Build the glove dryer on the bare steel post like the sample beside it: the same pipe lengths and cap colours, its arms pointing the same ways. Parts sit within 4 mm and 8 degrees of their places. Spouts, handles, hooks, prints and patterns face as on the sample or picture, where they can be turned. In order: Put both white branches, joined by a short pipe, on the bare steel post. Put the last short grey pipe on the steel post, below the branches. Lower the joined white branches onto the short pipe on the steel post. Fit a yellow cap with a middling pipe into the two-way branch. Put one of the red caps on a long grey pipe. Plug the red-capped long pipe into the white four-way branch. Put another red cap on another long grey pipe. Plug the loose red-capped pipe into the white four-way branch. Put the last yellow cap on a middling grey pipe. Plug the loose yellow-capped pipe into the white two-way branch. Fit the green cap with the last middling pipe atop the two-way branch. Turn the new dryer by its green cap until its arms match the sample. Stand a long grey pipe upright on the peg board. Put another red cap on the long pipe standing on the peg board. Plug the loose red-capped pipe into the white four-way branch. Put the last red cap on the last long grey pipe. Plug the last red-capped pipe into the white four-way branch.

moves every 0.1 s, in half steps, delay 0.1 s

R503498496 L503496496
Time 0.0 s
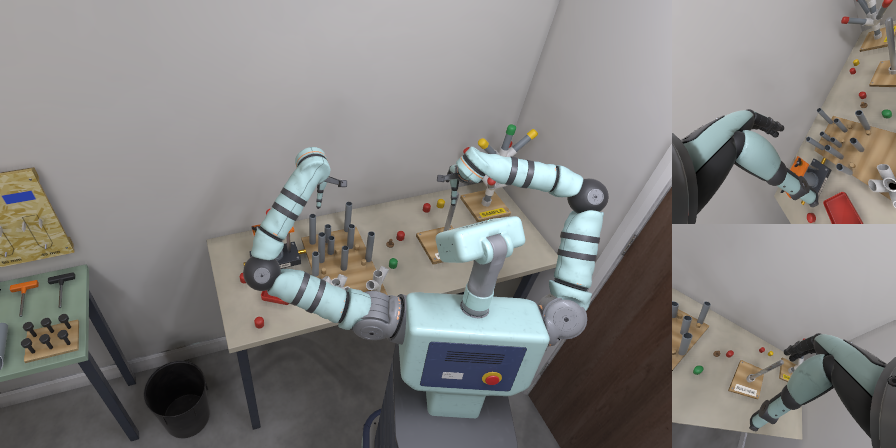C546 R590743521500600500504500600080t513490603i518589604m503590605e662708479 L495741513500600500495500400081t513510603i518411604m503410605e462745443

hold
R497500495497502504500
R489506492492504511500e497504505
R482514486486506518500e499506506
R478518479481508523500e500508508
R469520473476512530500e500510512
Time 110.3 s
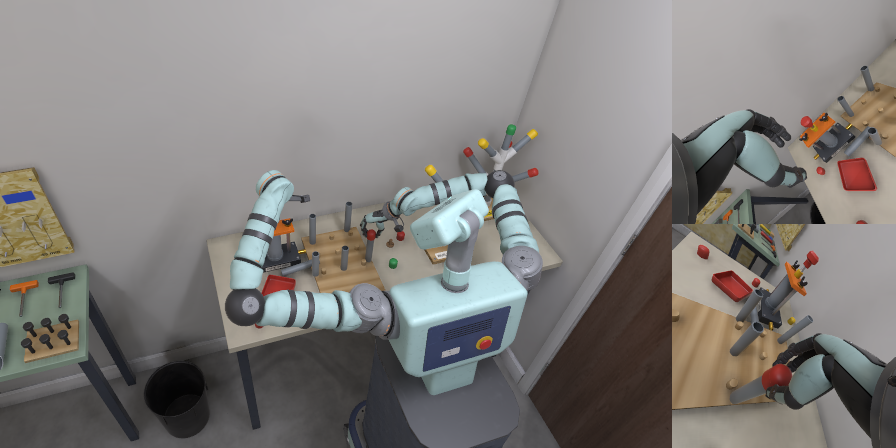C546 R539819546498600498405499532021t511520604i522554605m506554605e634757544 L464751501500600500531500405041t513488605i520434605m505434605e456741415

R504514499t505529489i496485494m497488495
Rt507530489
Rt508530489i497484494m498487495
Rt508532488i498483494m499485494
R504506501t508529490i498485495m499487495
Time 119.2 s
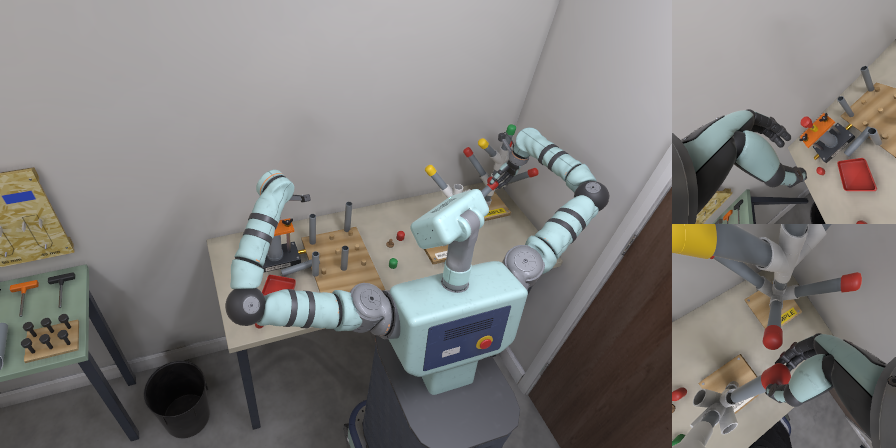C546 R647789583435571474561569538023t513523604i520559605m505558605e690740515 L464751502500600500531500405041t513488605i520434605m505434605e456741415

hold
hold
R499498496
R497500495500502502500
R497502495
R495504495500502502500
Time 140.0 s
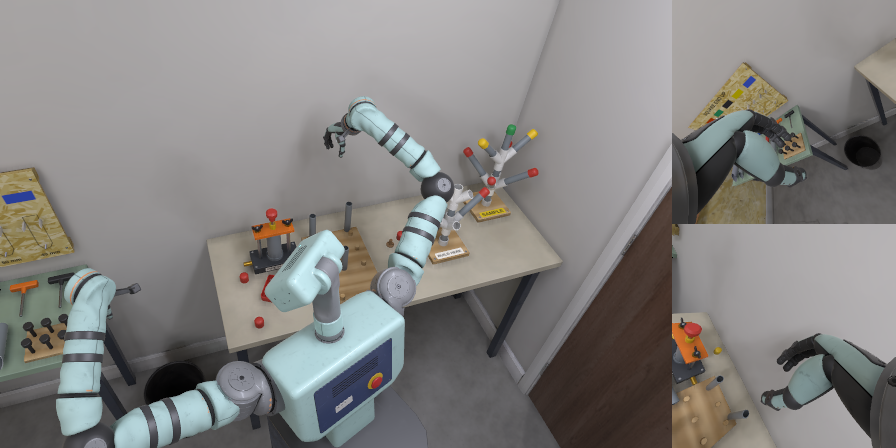C546 R506738558500600500437500578040t513513605i520566606m505566606e576730507 L373750419500600500562500422040t512487605i520434606m505435605e395740335

hold
hold
hold
hold
hold
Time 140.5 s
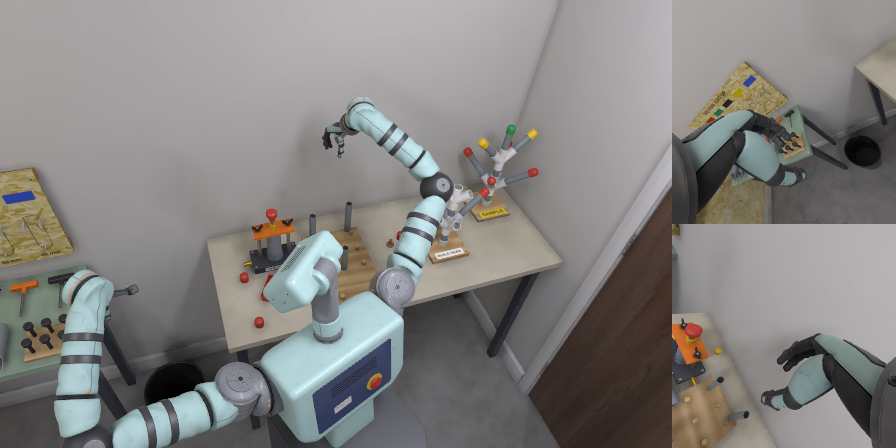C546 R505738558500600500437500578040t513513605i520566606m505566606e576730507 L372751418500600500562500422040t512487605i520434606m505435605e395740335

R500504500e495512507 L500504500
R498522500e490540518 L498522500e497522505
R498540502498500500500e487564526 L498540502498500500500e497538505
R499550504e489572526 L499548504e501540504
R500550502e491572523 L500548500e511534496
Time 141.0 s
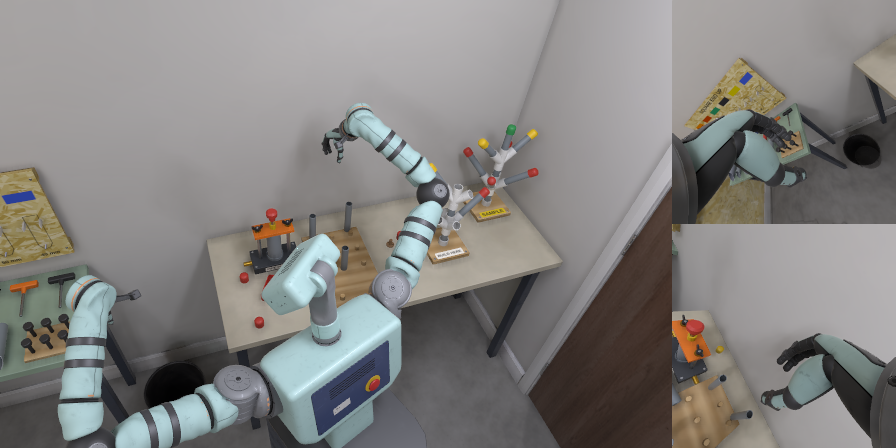C546 R504745558500600499437501578040t513513605i520566606m505566606e575738510 L371758419500600499562499422040t512487605i520434606m505435605e395745335

R503540496e492566521 L505540497e520526494
R508522491502500500500e488558520 L506524491502500500500e525516495
R508502489e487542516 L508506491e533498496
R505494493e490516508 L505494493502500500500e525486499
Re495502503 L503494496e508490500
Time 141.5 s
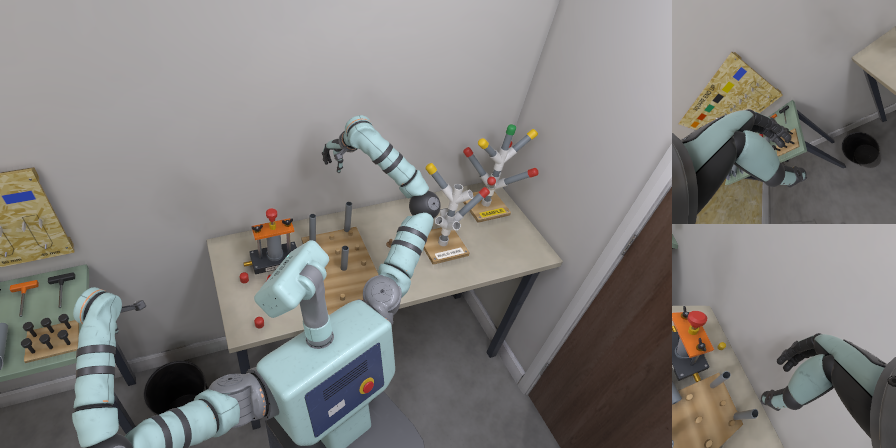C546 R505753558500600500437500578040t513513605i520566606m505566606e573754516 L372766419500600499562499422040t512487605i520434606m505435605e402750333

hold
hold
R512514502
R526530505500502500500
R543550509500506500500
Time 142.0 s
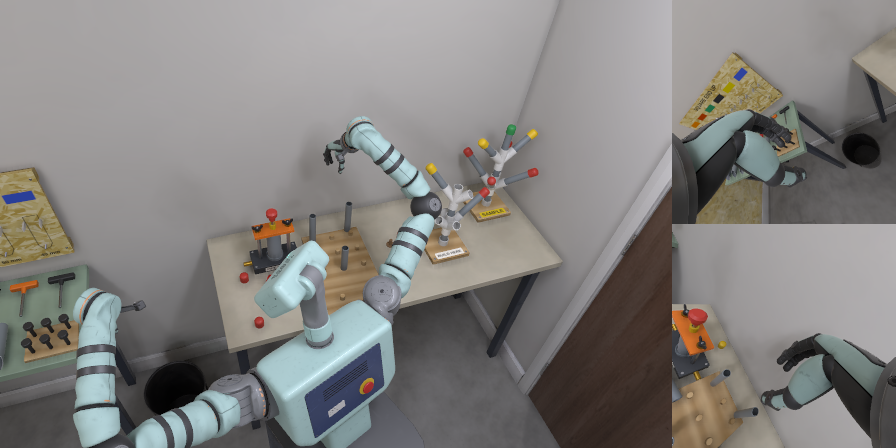C546 R507755558500600500438500578040t513513605i520566606m505566606e574755515 L372765418500600500562500422040t512487605i520434606m505435605e404748333

R559566512500512500500
R566576515500518500500
R566578515500520500500
R566580515500520500500
R566580515500522500500
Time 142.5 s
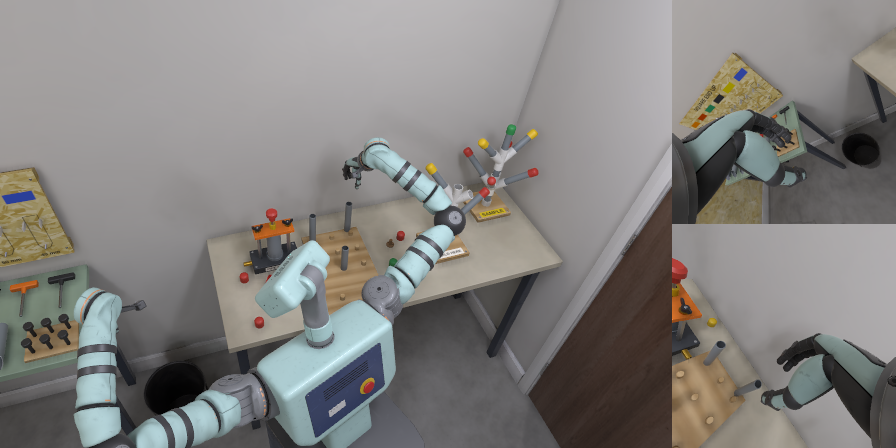C546 R523775562500600500449500586040t513513605i520566606m505566606e590759505 L372765418500600500562500422040t512487605i520434606m505435605e404748333

R566580515500522500500
R566580515500520500500
R566580517500520500500
R566578517500522500500e517502477
R566580517500522500500
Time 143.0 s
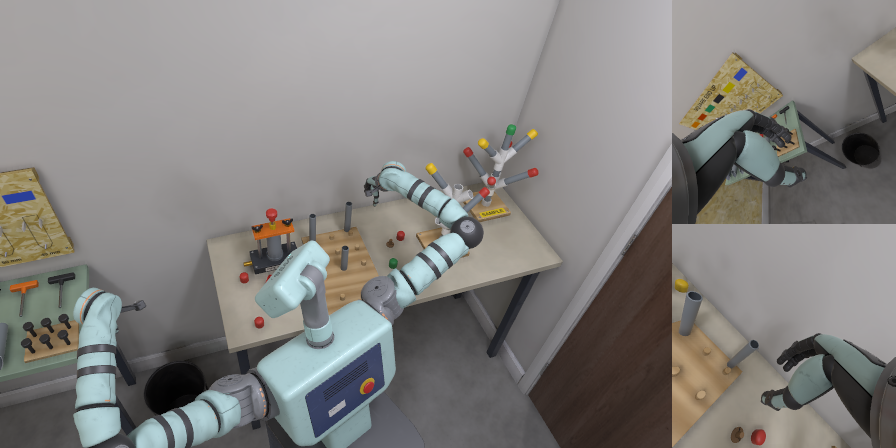C546 R539796567500600500466500594040t513513605i520566606m505566606e600757492 L372765418500600500562500422040t512487605i520434606m505435605e403748333

R566580517500520500500
R566580517500520498500
R566578519500522500500
R564580519500522500500
R562580518500520498500
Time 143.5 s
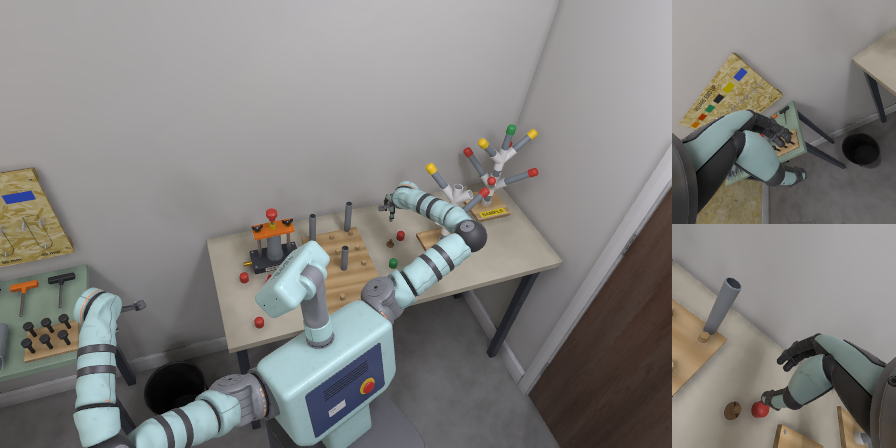C546 R559821573499600500488500599040t513513605i520566606m505566606e602757489 L372765418500600500562500422040t512487605i520434606m505435605e403748333

R560578518502514498500
R552572514502510500500
R537556507
R518536504
R508516500
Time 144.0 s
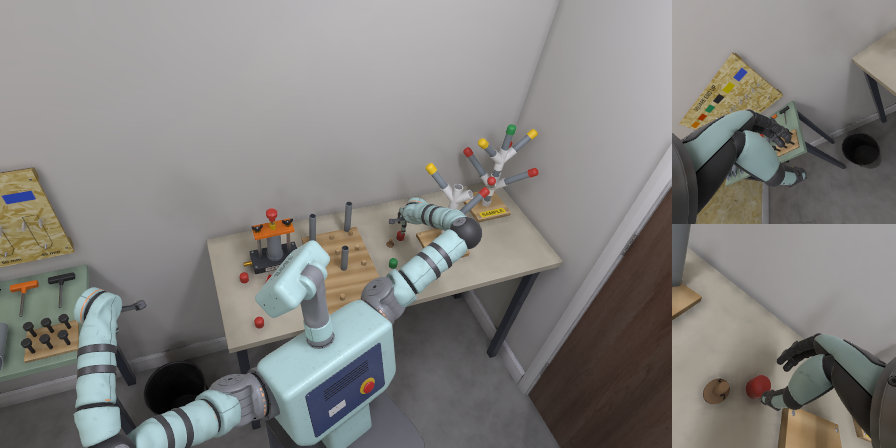C546 R572840577500600500498500600040t513513605i520566606m505566606e600759494 L372765419500600500562500422040t512487605i520434606m505435605e403748333

R502502498
hold
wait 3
R498496500
hold
hold
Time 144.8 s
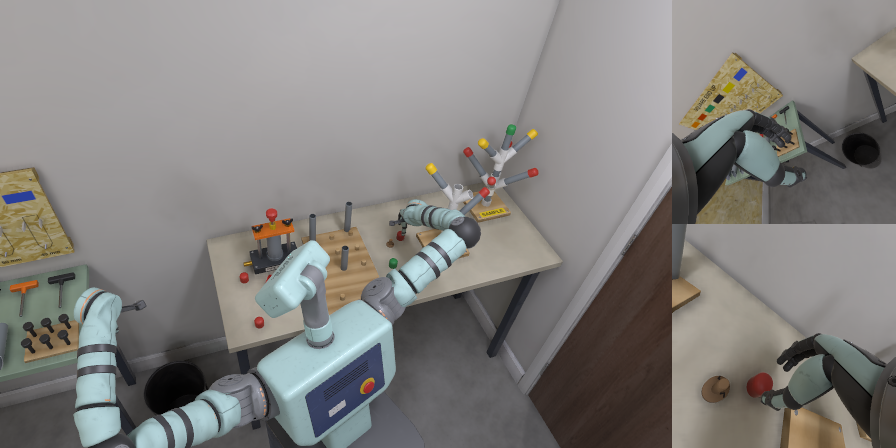C546 R572842577500600500498500600040t513513605i520566606m505566606e599760495 L372765419500600500562500422040t512487605i520434606m505435605e403748333

hold
R498508498
R499518496
R499526496
R498530498t500503500i500497500m500497500
R500526498t500506499m500497499
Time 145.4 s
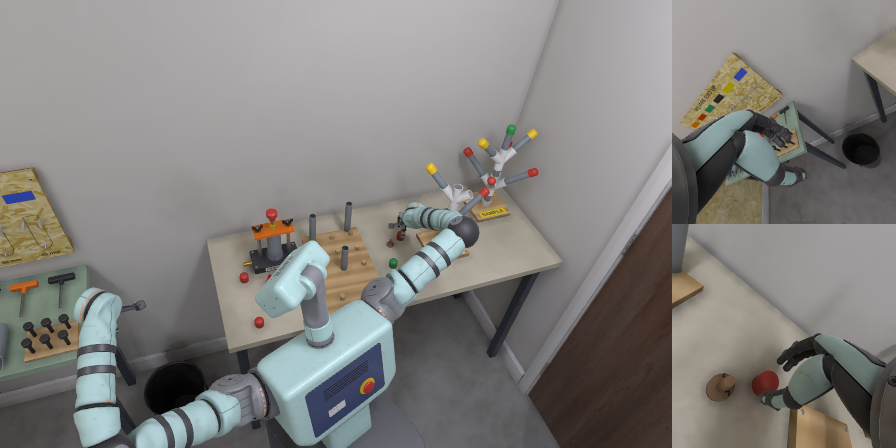C546 R572846577500600500498500600040t513513605i520566606m505566606e598761497 L372765419500600500562500422040t512487605i520434606m505435605e403748333

R502518498t500503500
R500508498m500499500
Rt500499500i500499500
L501498496
Rt500503500i500496500m500497500
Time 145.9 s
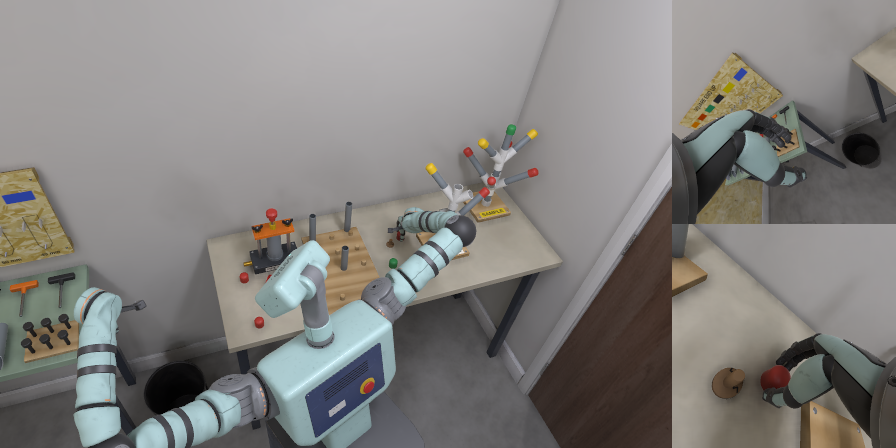C546 R572851577500600500498500600034t513516605i520563606m505563605e597763499 L372765419500600500562500422040t512487605i520434606m505435605e403748333

Rt500509500i500491500m500492500
Rt500510500i500494500m500489500
Rt500506500i500494500m500495500
Rt500506499i500497499m500499499
R500498498t501514496i499494498m500496497
